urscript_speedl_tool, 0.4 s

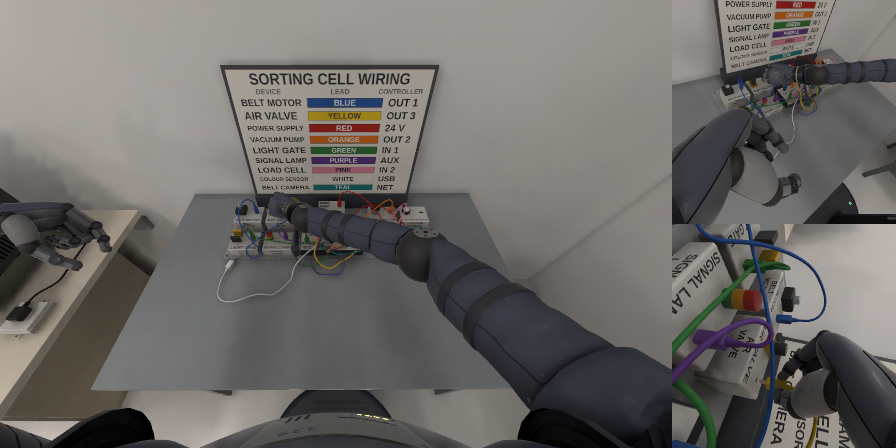R -164 594 564, 10 62 78, -98 -7 18, 0, tips 15 39 124, 15 62 126, 6 45 63, -11 43 56, -22 42 51. L -410 338 214, 64 65 -41, -35 -23 -91, 16, tips 15 -25 124, 15 -68 125, 7 -43 74, -10 -40 66, -22 -39 59. Base. Head 0 50. Camera 1495, 0 77 64, 100 0 0

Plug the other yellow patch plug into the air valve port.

speedl(in_tool([-0.004, -0.002, 0.000, -0.01, 0.09, 0.02]), a=5) # right
rq_move(255) # right
set_thumb([0.000, 0.000, 0.000]) # right
set_index([0.000, 0.000, 0.000]) # right
set_middle([0.000, 0.000, 0.000]) # right
set_ring([0.000, 0.000, 0.000]) # right
set_little([0.000, 0.000, 0.000]) # right
speedl(in_tool([0.000, 0.000, 0.000, 0.00, 0.00, 0.00]), a=5) # left
rq_move(213) # left
set_thumb([0.000, 0.000, 0.000]) # left
set_index([0.000, 0.000, 0.000]) # left
set_middle([0.000, 0.000, 0.000]) # left
set_ring([0.000, 0.000, 0.000]) # left
set_little([0.000, 0.000, 0.000]) # left
set_base([0.000, 0.000, 0.000])
set_head([0.00, 0.00])
